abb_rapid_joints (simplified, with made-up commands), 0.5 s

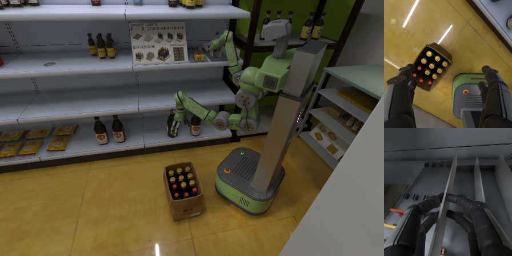R joints 4 27 69 60 120 125 -119, 672 -308 981, 76 -33 -56, -45 -88 -10, 0, tips 19 -10 147, 18 4 142, -18 2 143, -18 -12 145. L joints 13 -17 81 49 59 -147 136, 485 288 587, 0 0 -100, -1 -100 0, 126, tips 19 74 147, 18 -74 147, -18 -74 147, -18 74 147. Torso joints 373. Base. Camera -294 1176 1489, 48 -63 -60, -78 -62 3
T_ROB_R: MoveAbsJ [4.1,26.8,68.9,59.5,120.1,125.0,-118.9], v10, fine, tool0;
T_ROB_R: g_MoveTo 0.0;
T_ROB_R: Set_thumb [18.9,-10.3,146.6];
T_ROB_R: Set_index [18.4,3.9,141.9];
T_ROB_R: Set_middle [-18.4,2.3,142.8];
T_ROB_R: Set_ring [-18.4,-12.3,145.4];
T_ROB_L: MoveAbsJ [12.6,-17.2,81.0,48.7,59.4,-147.1,136.5], v10, fine, tool0;
T_ROB_L: g_MoveTo 126.1;
T_ROB_L: Set_thumb [18.7,74.3,146.8];
T_ROB_L: Set_index [18.4,-73.6,147.2];
T_ROB_L: Set_middle [-18.4,-73.9,146.9];
T_ROB_L: Set_ring [-18.4,73.5,146.8];
Set_torso [373.1];
Set_base [0.0,0.0,0.0];

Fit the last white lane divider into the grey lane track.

T_ROB_R: MoveAbsJ [5.3,29.0,68.1,55.8,120.5,127.6,-119.8], v30, fine, tool0;
T_ROB_R: Set_thumb [18.9,-0.5,142.3];
T_ROB_R: Set_index [18.4,-10.3,133.7];
T_ROB_R: Set_middle [-18.4,-11.9,135.3];
T_ROB_R: Set_ring [-18.4,0.4,140.0];
T_ROB_L: Set_thumb [18.7,75.1,146.8];
T_ROB_L: Set_index [18.4,-73.7,147.1];
T_ROB_L: Set_middle [-18.4,-74.0,146.8];
T_ROB_L: Set_ring [-18.4,73.6,146.8];
